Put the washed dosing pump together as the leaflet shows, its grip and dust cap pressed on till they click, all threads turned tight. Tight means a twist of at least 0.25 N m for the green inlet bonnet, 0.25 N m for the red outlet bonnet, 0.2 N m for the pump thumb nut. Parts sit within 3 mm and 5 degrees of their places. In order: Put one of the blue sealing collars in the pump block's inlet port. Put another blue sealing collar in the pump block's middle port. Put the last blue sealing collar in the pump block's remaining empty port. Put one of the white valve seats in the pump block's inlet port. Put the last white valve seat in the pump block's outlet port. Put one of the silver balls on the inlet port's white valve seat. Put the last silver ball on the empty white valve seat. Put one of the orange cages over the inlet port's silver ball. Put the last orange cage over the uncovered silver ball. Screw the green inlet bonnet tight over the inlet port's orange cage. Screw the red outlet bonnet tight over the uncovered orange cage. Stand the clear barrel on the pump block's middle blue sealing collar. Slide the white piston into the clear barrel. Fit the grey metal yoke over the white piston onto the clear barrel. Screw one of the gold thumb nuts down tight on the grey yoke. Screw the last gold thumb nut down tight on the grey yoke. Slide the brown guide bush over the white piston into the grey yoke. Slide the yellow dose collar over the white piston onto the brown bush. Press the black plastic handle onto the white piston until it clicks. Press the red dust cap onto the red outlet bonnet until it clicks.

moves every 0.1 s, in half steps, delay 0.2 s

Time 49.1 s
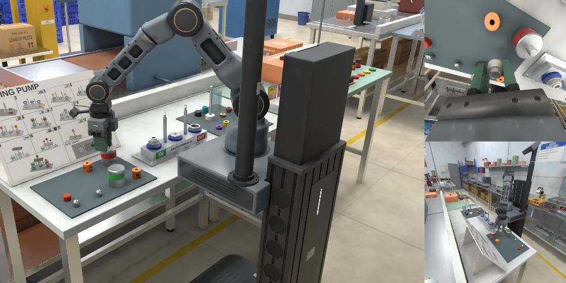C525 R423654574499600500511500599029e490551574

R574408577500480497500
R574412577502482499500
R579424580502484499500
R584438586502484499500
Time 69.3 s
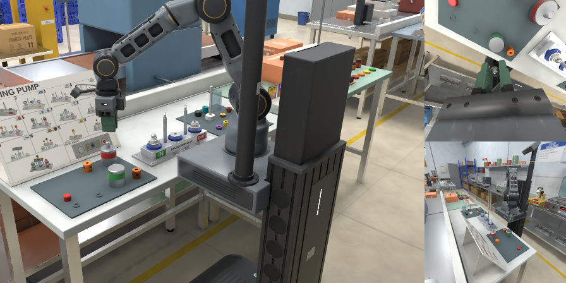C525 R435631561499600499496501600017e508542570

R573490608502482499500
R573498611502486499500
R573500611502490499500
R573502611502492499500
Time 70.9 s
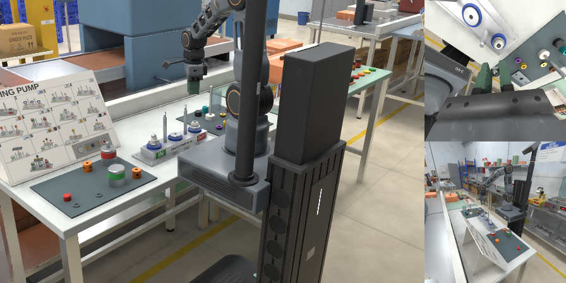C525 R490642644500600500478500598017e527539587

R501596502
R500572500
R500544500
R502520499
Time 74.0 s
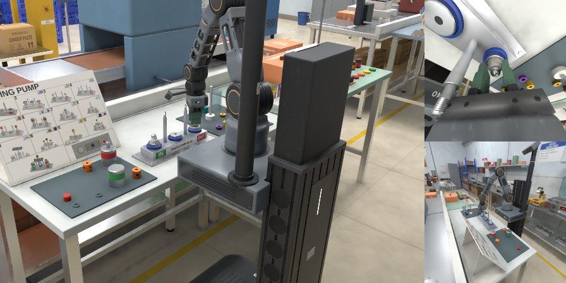C525 R491663645500600500478500597026e518544602

R500392497
R496394493500500500516
R487408477500502500500
R473428455
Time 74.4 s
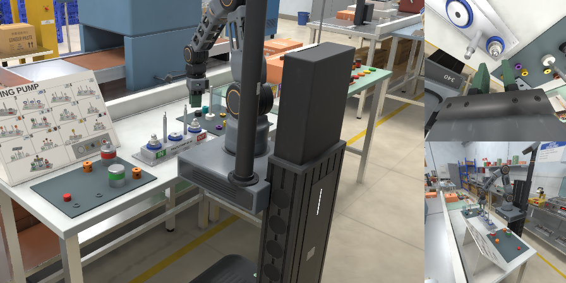C525 R490639644500600501478499597026e527539587

R457460429
R446486407
R439498395
R439502392498498501500
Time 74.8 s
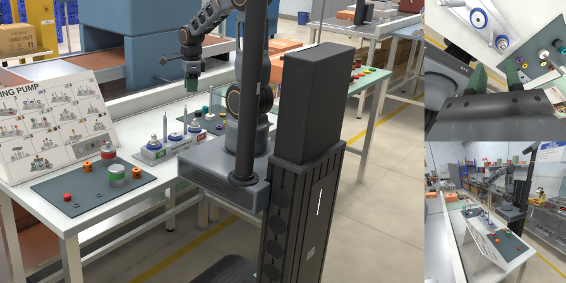C525 R482629630500600501478499598042e533537576

R438506390498496501500
R438512390498496501500
R438532393497496500500
R440554396497496500500
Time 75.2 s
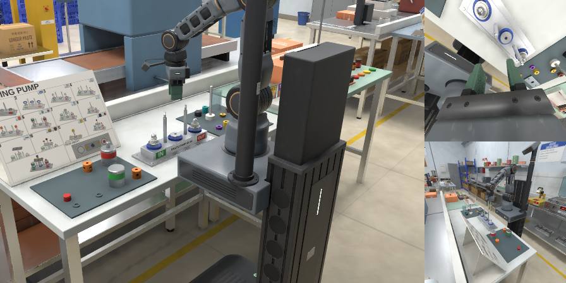C525 R469630606500600501476499597042e535537574

R441574401
R447584404
R448588408
R449590410498502501500
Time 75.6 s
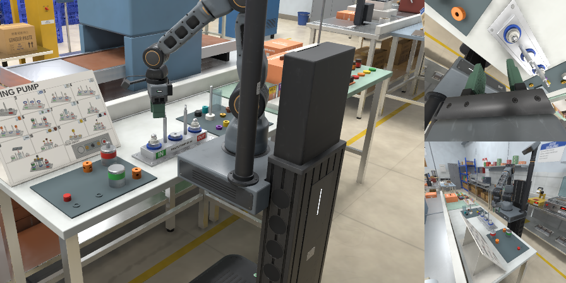C525 R458642587500600501475499597042e520539576

R455590420498504501500
R464588434498504501500
R477568459498504501500
R490544482
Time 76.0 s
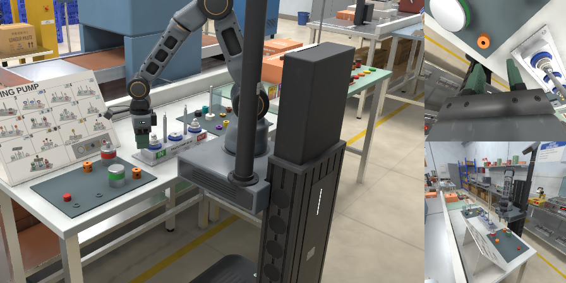C525 R448661569501600501476499597042e498546571

R496522495
hold
hold
hold
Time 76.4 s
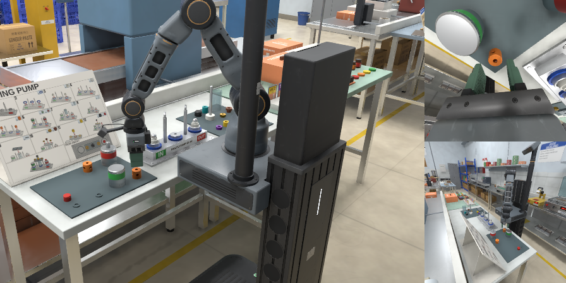C525 R446669565500600500478500597042e493549570

hold
R500512500
R500524500
R500540500
R500546500
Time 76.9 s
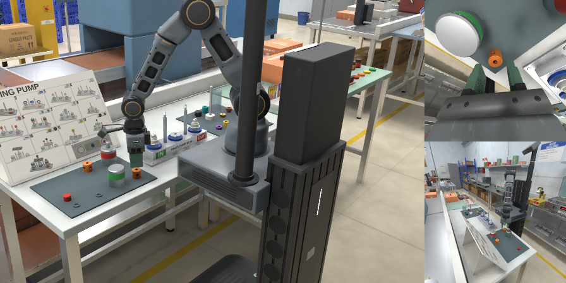C525 R446671565500600500478500597042e491551570

R500542500
R500530500
R501516502
hold
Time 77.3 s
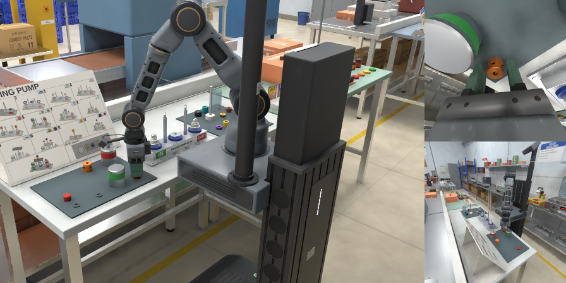C525 R446680565500600500478500597042e485556569

hold
R500498500500500500483
hold
hold
hold
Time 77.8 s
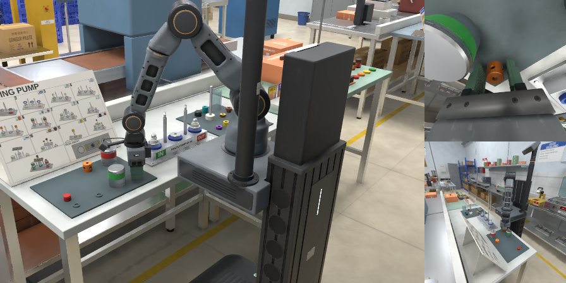C525 R446681566500600500478500597042e484556569

hold
hold
hold
R500500500500500500495
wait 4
R500484500
R501464502
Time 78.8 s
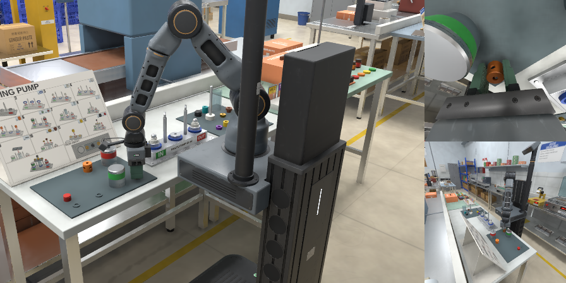C525 R446681565500600500478500597029e484556569

R505436512
R506414526500498500500
R512402549
R519406573500498500500
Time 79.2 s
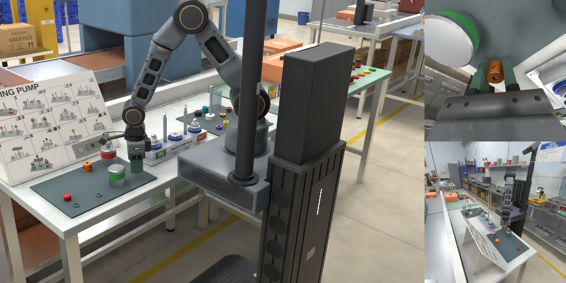C525 R446668568500600500477500597029e494548571

R523418590500498500500
R525434599502496499500
R527460605
R526488603
